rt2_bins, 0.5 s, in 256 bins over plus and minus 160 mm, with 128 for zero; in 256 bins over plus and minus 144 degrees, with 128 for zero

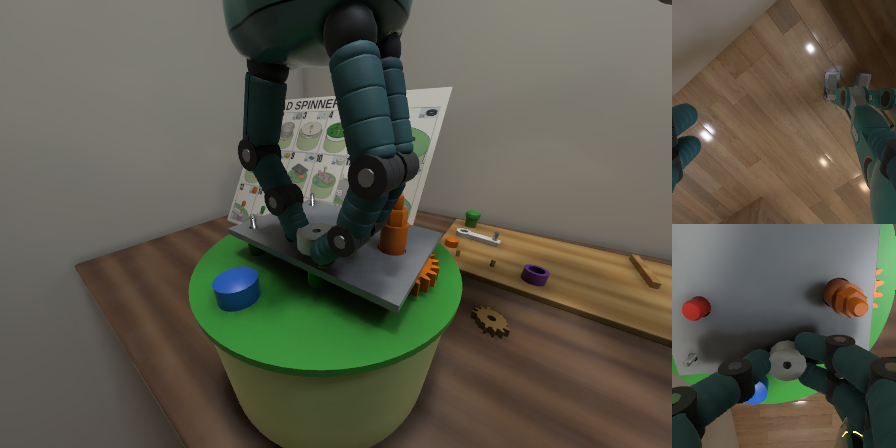R 324 -40 157, -1 1 -100, -76 -64 0, 15, tips 0 -16 145, 12 15 146, -12 16 146. L 233 419 302, 1 0 -100, -1 -100 0, 112, tips 0 65 146, 12 -64 147, -12 -64 147. Base. Head -14 24. Camera 197 -22 216, 89 -22 -41, -24 -97 0

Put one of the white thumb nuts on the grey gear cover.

0 128 126 128 127 128 71 254 128 128 128 128 128 128 128 128 128 128 128 128 128 128 128 28 128 128 128 128 128 128 128 128 128 128 128 128 128 128
